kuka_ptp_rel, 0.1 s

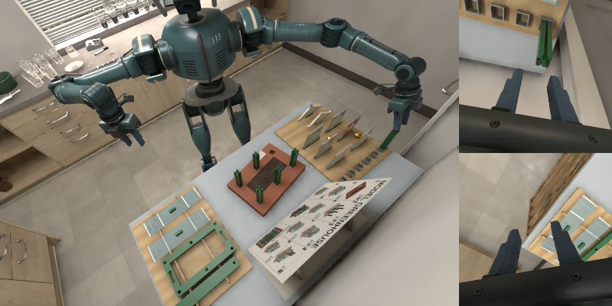R joints 101 75 -83 118 -79 103 -115, 369 -328 1093, 1 1 -100, 34 94 1, 40. L joints 86 66 -89 50 90 -66 4, 543 633 979, 33 12 -94, -35 94 -1, 34. Torso joints 429. Base. Camera 930 -43 1641, -59 4 -81, 25 96 -13

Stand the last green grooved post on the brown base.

L: PTP_REL {A1 -0.40, A2 -0.20, A3 0.08, A4 -0.54, A5 0.23, A6 0.32, A7 -0.39}
